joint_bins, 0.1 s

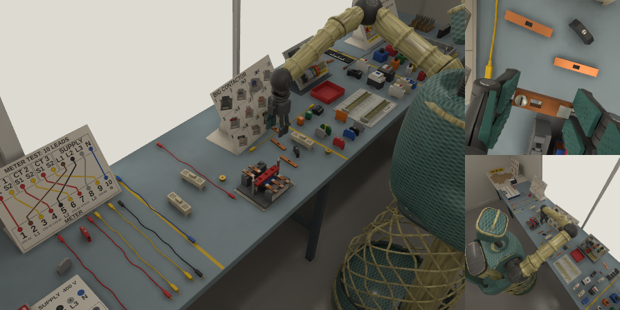R joints 113 3 71 98 -69 -71 0, 613 238 170, 1 0 -100, -100 5 -1, 56. Torso joints 630. Base. Camera -259 1376 1298, 52 -53 -67, -71 -70 0

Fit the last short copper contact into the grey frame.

126 118 130 120 128 127 127 115 129 128 128 128
